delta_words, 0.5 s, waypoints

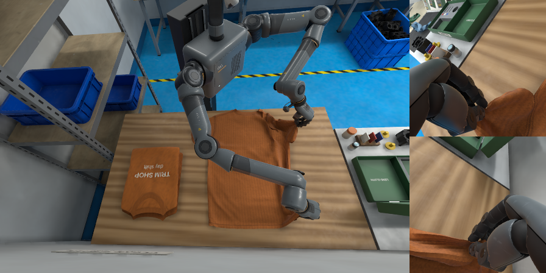R 345 876 111, -5 100 2, 97 6 -23, 0, tips 18 44 121, 24 58 125, 6 55 124, -13 50 121. L 414 841 518, -7 100 4, -89 -8 45, 0, tips 16 -45 120, 24 -56 124, 6 -55 124, -13 -50 121. Base. Camera 957, -7 87 48, 100 8 0

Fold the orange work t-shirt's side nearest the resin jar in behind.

R right 27 down 21 cw 3t505531481i498474488m500488494r500501500 L right 39 down 31 near 3 tipnear 1 cw 4 tipright 1t506470482i498524488m500510495r500499500
